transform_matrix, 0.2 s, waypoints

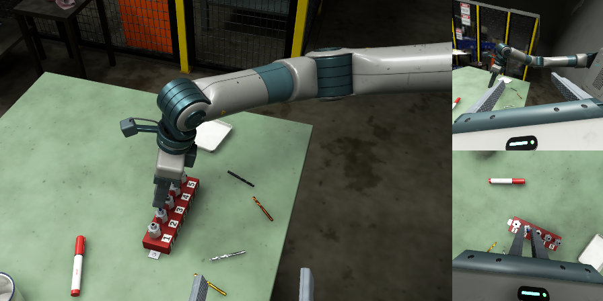R 735 88 115, 24 10 -97, 38 -93 0, 18. L 459 309 338, 23 -97 -7, -90 -24 36, 128. Camera 383 568 858, 27 -64 -72, -92 -39 0
right matrix: 0.894 0.379 0.237 0.735 0.367 -0.925 0.096 0.088 0.255 0.001 -0.967 0.115; gripper: 0.018
left matrix: 0.365 -0.901 0.235 0.459 0.022 -0.244 -0.970 0.309 0.931 0.359 -0.069 0.338; gripper: 0.128

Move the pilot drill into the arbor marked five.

right matrix: 0.893 0.379 0.242 0.739 0.367 -0.925 0.097 0.089 0.261 0.002 -0.965 0.109
left matrix: 0.364 -0.901 0.235 0.459 0.022 -0.244 -0.970 0.309 0.931 0.358 -0.069 0.338
